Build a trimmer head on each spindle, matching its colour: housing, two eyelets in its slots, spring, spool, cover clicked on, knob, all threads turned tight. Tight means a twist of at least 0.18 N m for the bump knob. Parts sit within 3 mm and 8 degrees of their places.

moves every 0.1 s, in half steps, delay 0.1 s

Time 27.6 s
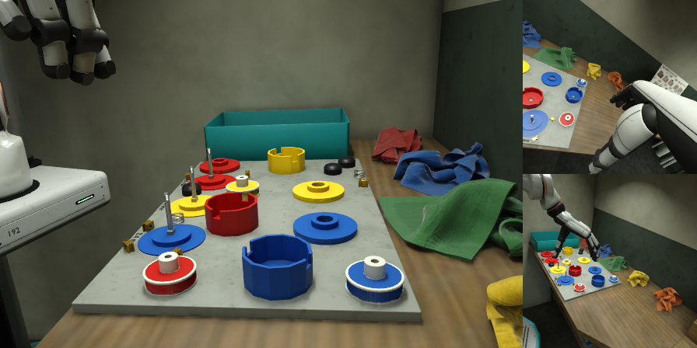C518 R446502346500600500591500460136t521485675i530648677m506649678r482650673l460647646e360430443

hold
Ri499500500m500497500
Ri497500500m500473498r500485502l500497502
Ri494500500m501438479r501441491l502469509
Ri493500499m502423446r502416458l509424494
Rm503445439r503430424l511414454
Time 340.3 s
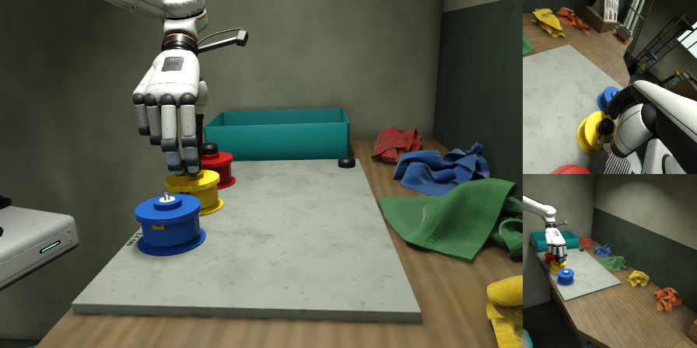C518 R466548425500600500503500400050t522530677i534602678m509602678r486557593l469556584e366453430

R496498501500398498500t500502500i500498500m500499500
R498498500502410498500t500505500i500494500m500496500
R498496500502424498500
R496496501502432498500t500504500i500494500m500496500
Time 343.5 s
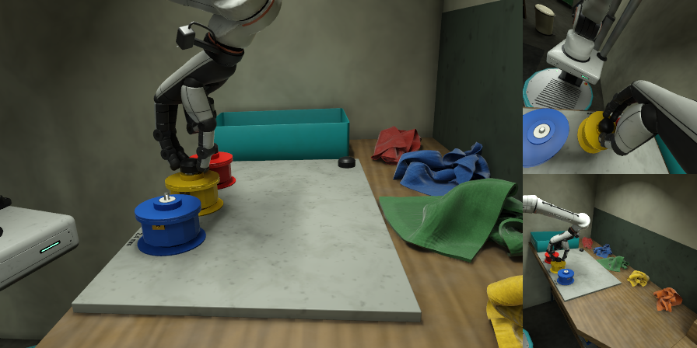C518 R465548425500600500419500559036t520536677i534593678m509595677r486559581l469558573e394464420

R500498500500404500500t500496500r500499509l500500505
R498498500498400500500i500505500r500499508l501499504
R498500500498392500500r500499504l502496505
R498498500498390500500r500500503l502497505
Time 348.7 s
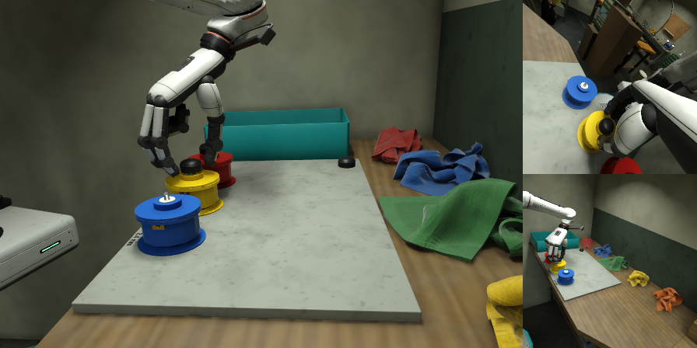C518 R465549425501600501418501443051t521530677i534602679m509602678r486558591l469557582e390462431

R498496500498388500500
R498496500498392498500r500500501l500499502
R498496500500392498500
R498496500500394498500
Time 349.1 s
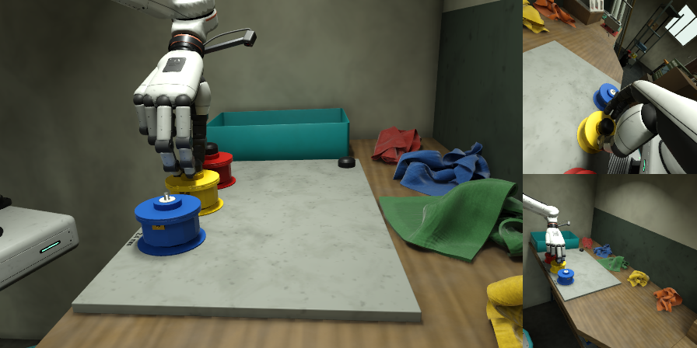C518 R466549425500600500488500401051t521530677i534602679m509602678r486557593l470556583e370454431

R496498501500396498500l501500500
R496498501500404498500t500504500i500494500m500496500
R496496501502414498500t500505500i500493500m500494500
R498496500502426498500t500505500i500493500m500494500
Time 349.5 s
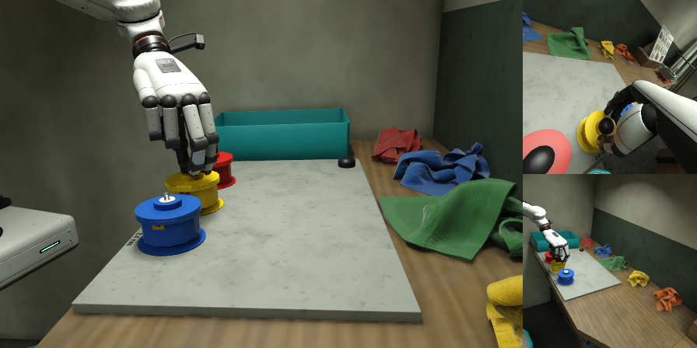C518 R465549426499600500567500426046t522532677i534599679m509600678r486557594l470556584e343451423

R498498498501434496500t500504500i500493500m500494500
R498498498501456496500t500504500i500493500m500494500
Rt500504500i500493500m500494500
Rt499500500i500496499m500499499
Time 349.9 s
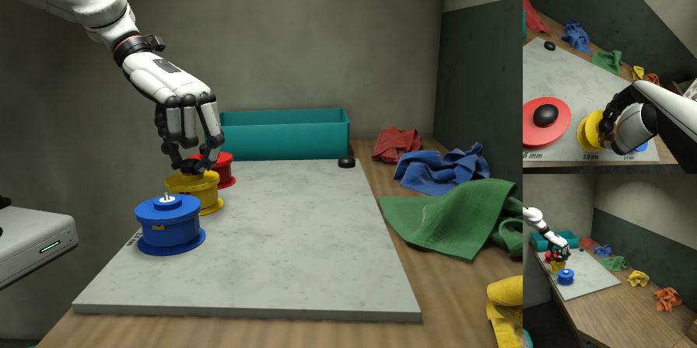C518 R465549426500600500590500457035t522537677i534592679m509594678r486557594l470556584e336451423

Rt500505498i499495498m500497498r500500499l500500499
Rt501511497i499493497m499495497r500500496l500500496
R498498498500522500500t501516496i498491497m499493497l501500496
R498498498500550500500r500500496l501501496
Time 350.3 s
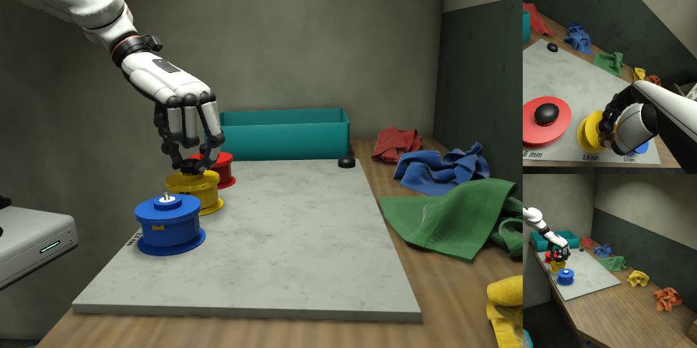C518 R465549426501600501591499457033t522537676i534591678m509592678r486557592l470556583e336451423

R500498498500564500500t501514497m500493498r500500496l501501496
R500496498500574500500r500500496
R500496498498588502500r500501496l500501497
R500498498498596502500r500501496l500501497
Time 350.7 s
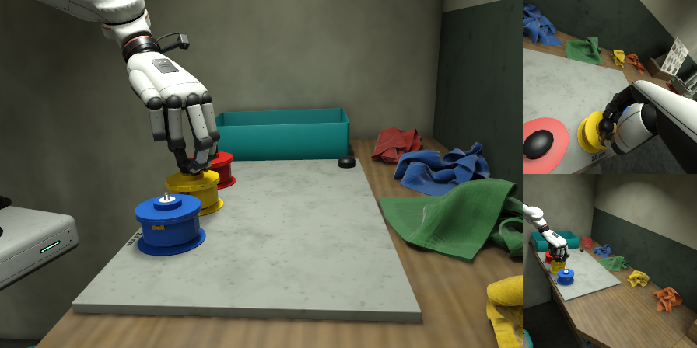C518 R465549426502600501562500422031t521538676i534591678m509592678r486557587l470557578e345451424

R500498498500602502500
R500498498500606502500r499501496l500501497
R500498498501608504500
R498498498501610504500
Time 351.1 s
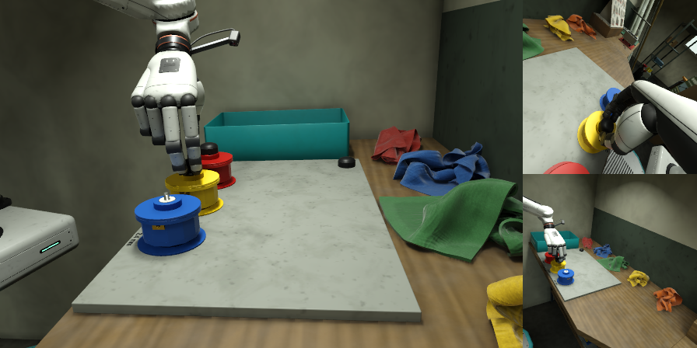C518 R465549425502600500491500400031t521538676i534590678m509592678r486558583l470558574e368453431

R498498498502610502500r500502498l500501499
R498498498502612502500
R498498498502612502500
R498498498504610501500
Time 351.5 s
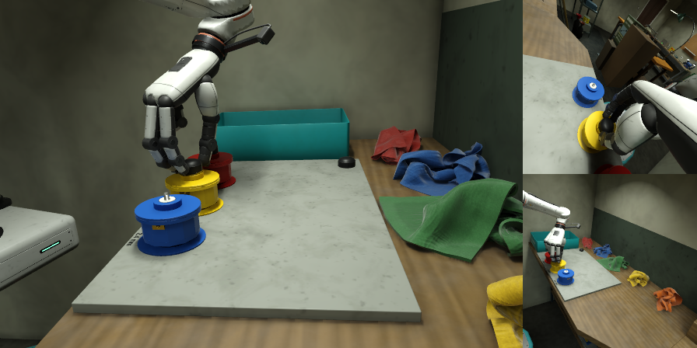C518 R465549425501600499414500450031t521538676i534590678m509592678r486560580l469559572e393463431

R498498498504608501500
R498498498504604499500t502510498i499494499m500495499r500501499
R498496498504600499500t501503500i500498500m500499500r500501500
R498496498504592497500t500499500i500501500m500501500r500499500
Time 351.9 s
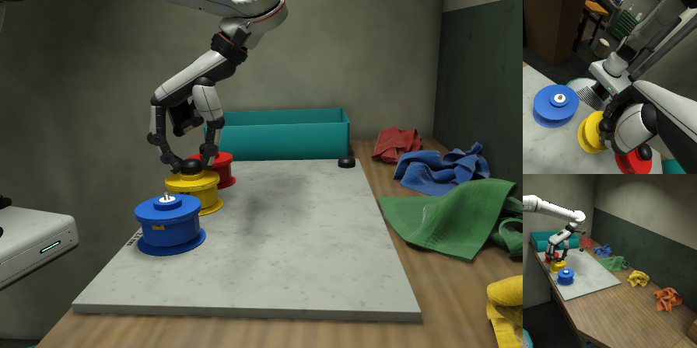C518 R465549425500600498402500519031t521538676i534590678m509592678r486560580l469559572e397466425

R498498498504564497500t500499500i500502500m500502500r500499500
Rt500498500i500502500m500502500
R500498498504478497500t500498500i500503500m500502500
R498498498502436498500t501494500i500508500m500507500r500499502l500499502
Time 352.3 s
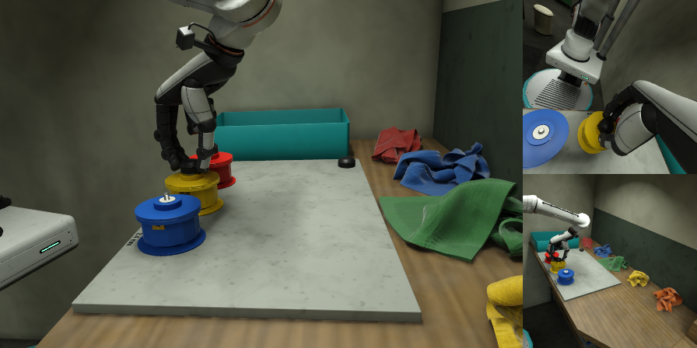C518 R465549425499600499422500562036t520536677i534592679m509594678r486560580l469559572e394464420

R500498500502412498500i500509500m500507500r500498506l501498505
R500498500500402500500t501497500m500506500r500499505l502496506
R500500500498396500500r500499509l501498507
R500500500498392500500
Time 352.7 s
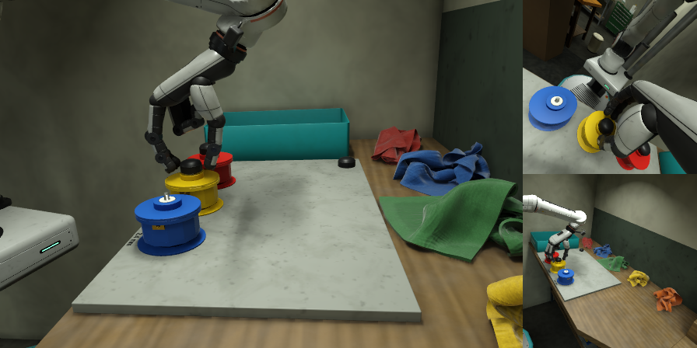C518 R465549425501600500400501498050t521530677i534602679m509602678r486558585l470556578e396465428

R498498498498388500500r499499506l500500505
R498496498498386500500
R498496500498388500500r500500503
R500496500498388500500l501500501
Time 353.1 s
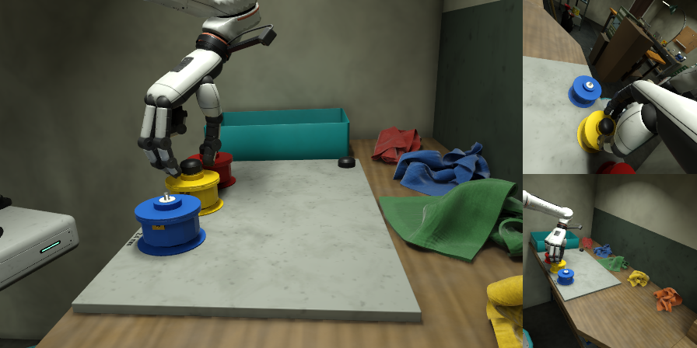C518 R465549425501600501427501432050t521531677i534602679m509602678r486557592l470556583e387460432

R500496500498390500500
R498496500500390498500
R498498500500392498500
R498498500500394498500
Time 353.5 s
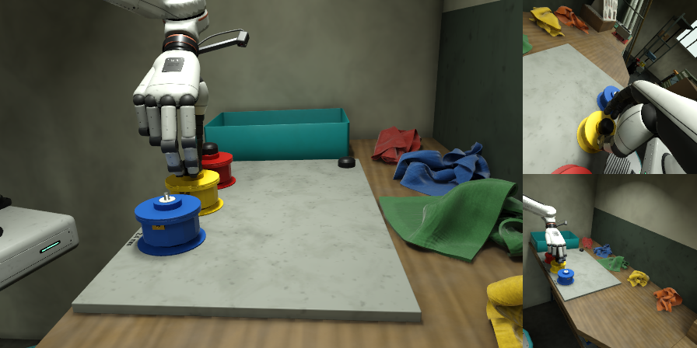C518 R466549425500600500501500400050t521531677i534602679m509602678r486557594l470556584e366453430

R498498500500398498500t500502500i500496500m500498500
R496496501502410498500t500505500i500493500m500494500
R496496501501424496500i500493500
R498498500501430496500t500504500i500493499m500494499
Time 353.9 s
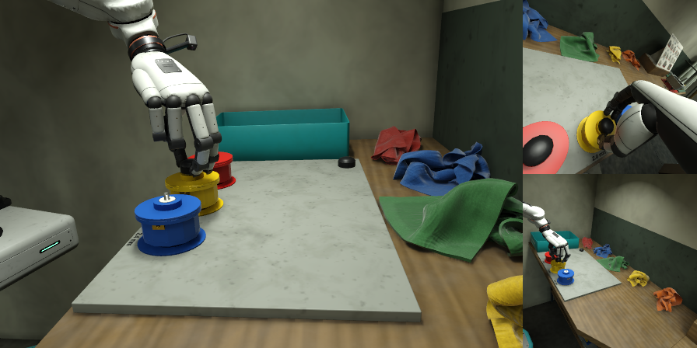C518 R465549426499600500569501428045t522533677i534598679m509600678r486557594l470556584e345451424

R498498500502448498500t500504500i500493499m500494499
R500496498502476498500t500504500i500494500m500495500
R500496498t500504500i499499500m500496500
Rt500503499i499498499m500500499r500500499
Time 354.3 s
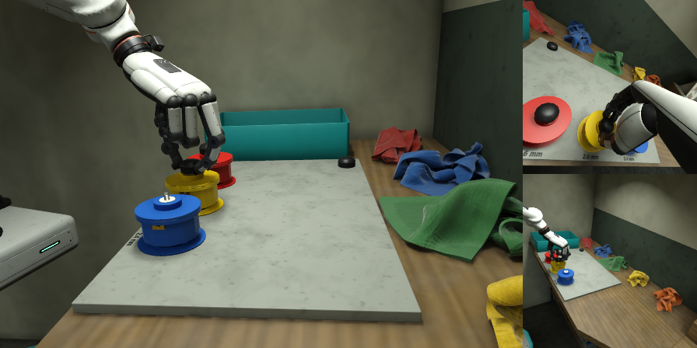C518 R465549426500600500591500458034t522537677i534592678m509593678r486557594l470556584e336451423

R498498498500500498500t500509498i499496498m500498498r500500497l500500498
Rt500513497i499493498m500496498r500500496l500500496
Rt500510498i499494499m500496499r500500496l501500496
R500498498500514500500t500510498i499493499m500495499r500500496l501501496
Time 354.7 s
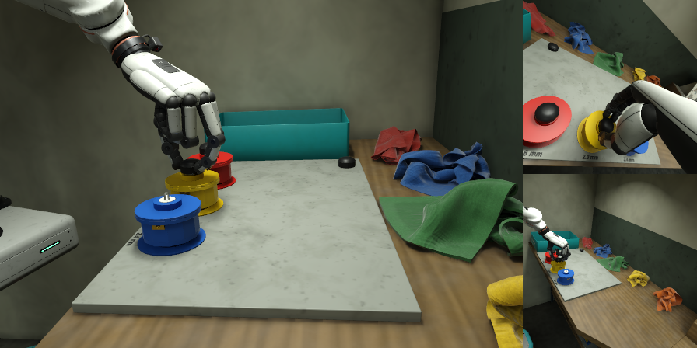C518 R465549426501600500591499458033t522538676i534592678m509593677r486557591l470556582e336451423

R500498498500542500500r500500496l501501496
R500498498500560500500t501511498i499493498r500500496
R500498498500570500500t501513497i499492498m499495498r499501496l500501497
R500498498500584500500t501515497m499494498r499501496l500501497
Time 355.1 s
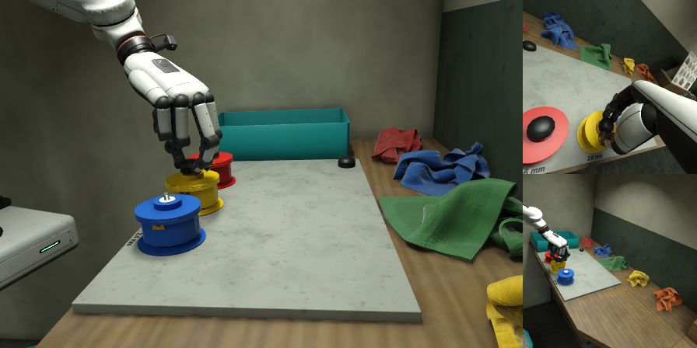C518 R465549426501600501576500435032t521538677i534591679m509592678r486557586l470557577e341451423

R500498498500596502500r500501496l500501497
R500498498498604502500t501515496r500501497l500501497
R500498498499606504500r500502498
R500498498501606504500
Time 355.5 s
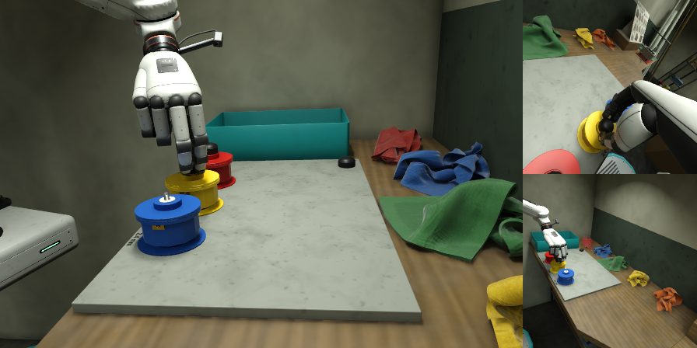C518 R465549425502600500506500400032t521538677i534591678m508592677r486558581l469558573e366453430

R497500496502608502500r499502498l500501499
R497498496502610502500
R498498498503612504500
R498500498503610504500
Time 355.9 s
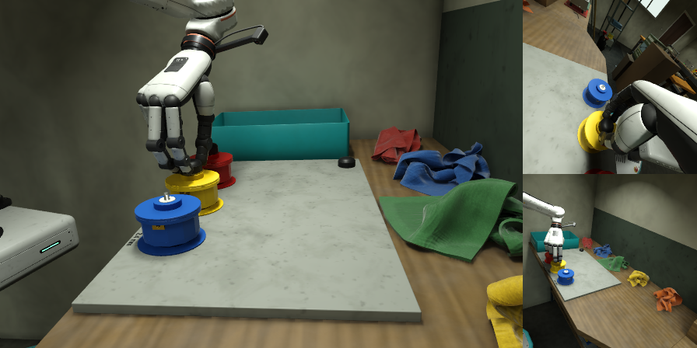C518 R465549425502600499438501421032t521538676i534590678m508592677r486560580l469559572e383459433

R498500498502610502500
R498498498504608499500
R496498499504606499500t502513497i499494498m500495498r500501500
R496498499504600499500t501505499i499497499m500498499
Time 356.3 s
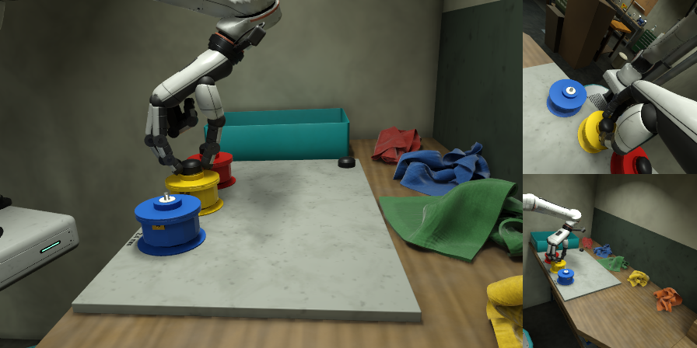C518 R465549425501600498400500494031t521538676i534591678m508592677r486560579l469560572e396466427

R498498500504594499500t500499500i500501500m500501500r500499500
R498496500504574497500i500501500r500499500
R498496498506538497500t500499500i500502500m500502500
R498498498506494497500t500498500i500503500m500502500
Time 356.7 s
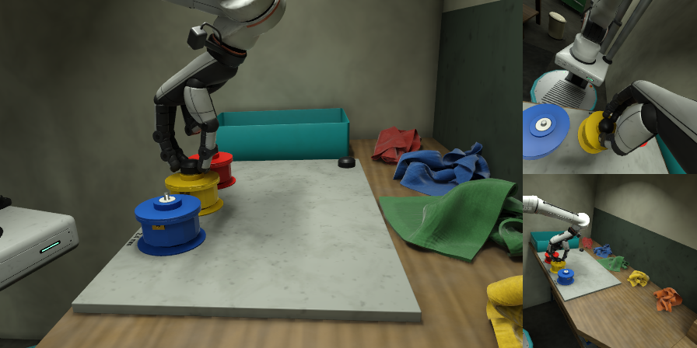C518 R465549425499600498421500561035t520536677i534592678m508593677r486560580l469560572e394464420

R498498498504448497500t500496500i500505500m500505500l500500501
R500498500500418498500t501493500i500510500m500508500r500497504l500499502
R500500500500404498500t501495500r500498509l501497507
R500500500500398500500t501498500i499505500r500499507l501498505
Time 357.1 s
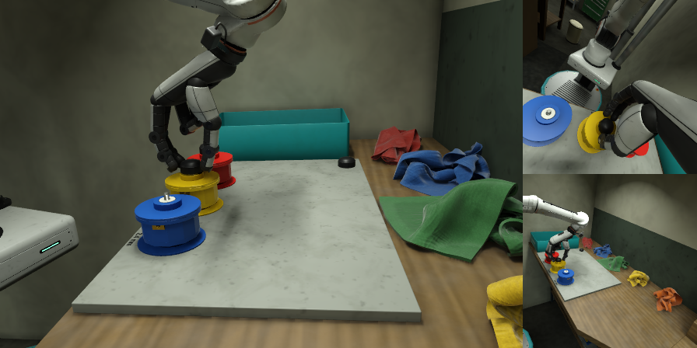C518 R465549425501600500405501532044t520532677i534597678m508598677r486559581l468559573e396466423

R498498500498392500500t500501500r500500504l501498507
R498498500498390500500r500500503l501499506
R498498500498388500500
R500496498496386501500r500500503
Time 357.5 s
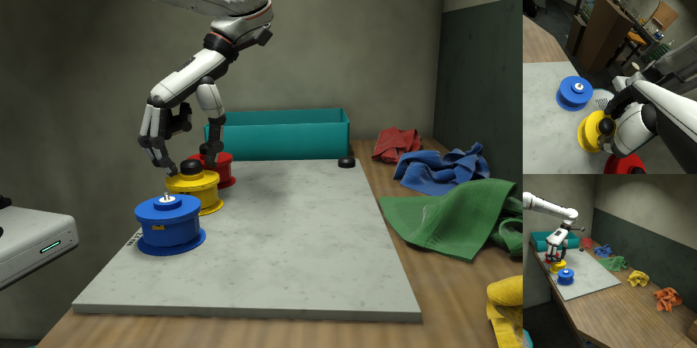C518 R465549425501600501411501455050t521531677i533603678m508602677r486557588l469556581e392463431

R500496500498388500500r500500503l500500502
R498496500498390500500r500500503
R498496500498390498500
R498498500500392498500l501500500
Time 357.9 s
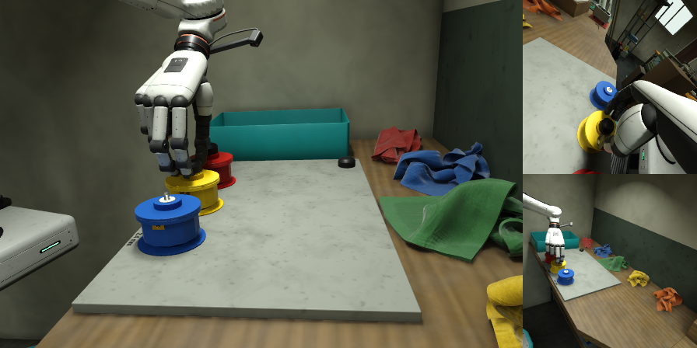C518 R466549425500600500486500401050t521531677i533603678m508602677r486557593l469556585e367453430

R498498500500396498500r500500501
R496498503500398498500
R496496501502404498500t500505500i500494499m500496500
R496496501502420498500
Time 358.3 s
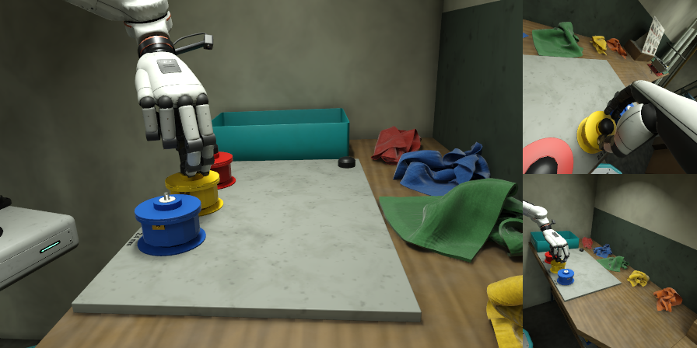C518 R466549425500600500552500415050t521531677i533603678m508602677r486557594l470556585e350451425

R498498500502428498500i500495500m500496500
R498498500501440496500t500504500i500497500m501496500
R500496498501468496500t500504500i500497500m501496500
Rt500504500i500496500m500496500
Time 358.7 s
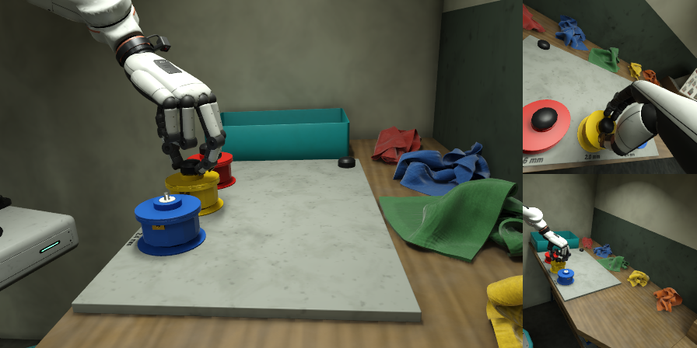C518 R465549426500600500589500454039t521536677i533596678m509597677r486557594l470556585e337451423

Rt500499500i500496500m500496500
Ri500496501m500496501
R498498498500508500500i500496500m500501500
R498500498500532500500t500502500i500499500m500499500
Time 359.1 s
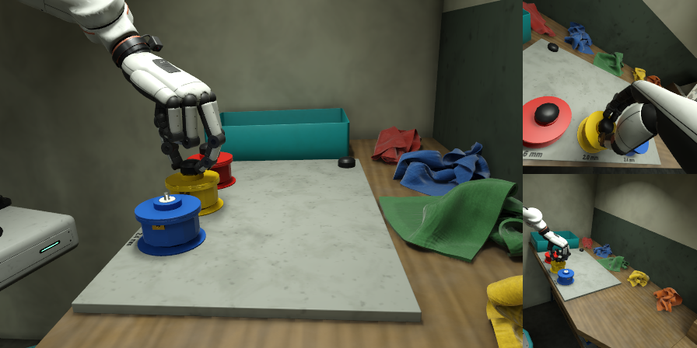C518 R466549426501600500591499458035t521536677i533592678m509593678r486557594l470556585e336451423

R498500498500556500500t501508499i500497499m500497499r500500499l500500499
R500500498500568500500t501513497i499494498m500493498r500500496l500500496
R500500498500580500500t501516496i499492497m499492497l501500496
R500500498498592502500r500500496l501501496
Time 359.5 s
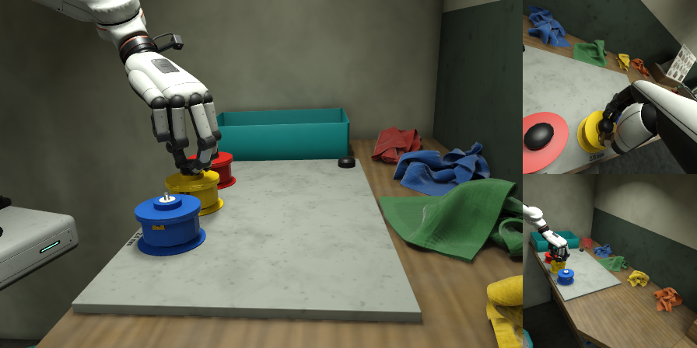C518 R465549426501600501569500428033t522538677i534591678m509592678r486557592l470556583e343451423

R500500498498602502500t501516496i499492498m499493497r500500496l501501496
R500498498498610502500m500493498r500500496
R500498498501612504500r500501496l500501497
R500500498501610504500r500501496l500501497
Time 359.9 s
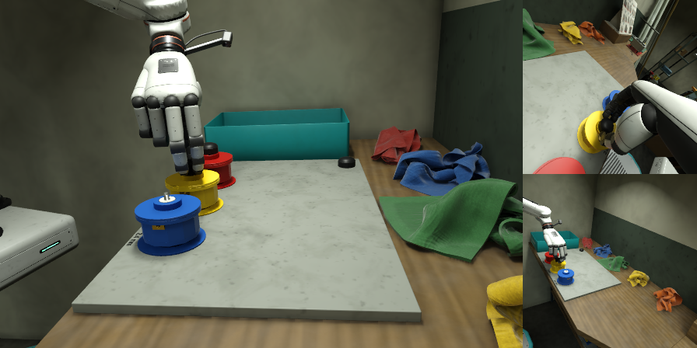C518 R465549425502600500491500400031t521538676i534591678m509592678r486557586l470557578e371454431

R497500496500612502500
R498500498502612502500r499501496l500501497
R498500498502610502500
R498500498502612502500
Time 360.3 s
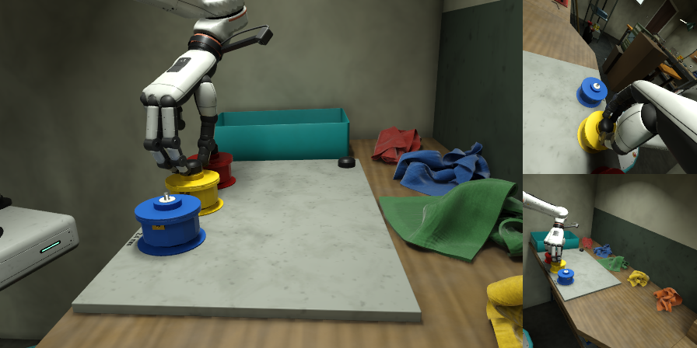C518 R465549425502600499426500432031t521538676i534590678m509591678r486558583l470558575e387460432

R498500498504610501500r500502498l500501498
R498498498504606499500t502515497
R498498498504600499500t501507499i499497499m500497499r500501500l500500499
R498498498504596499500t500499500i500501500m500500501r500499501l500499501
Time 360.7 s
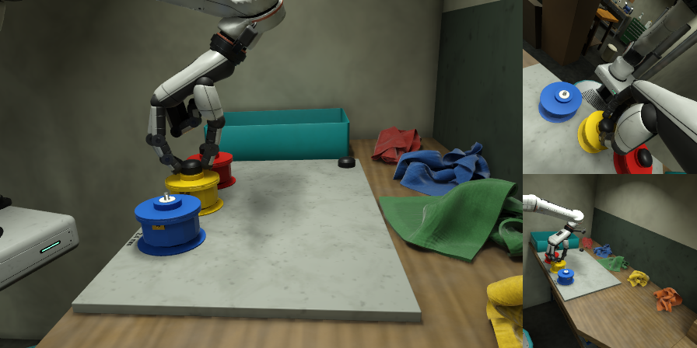C518 R465549425500600498400501509031t521538676i534590678m509591678r486560580l469560572e397466426

R498498498504582499500m500501500
R498498498504548497500t500499500i500502500m500502500
R498498498503504495500t501498500i500502500m500502499
R498498498504456497500t501497500i500504500m500503500
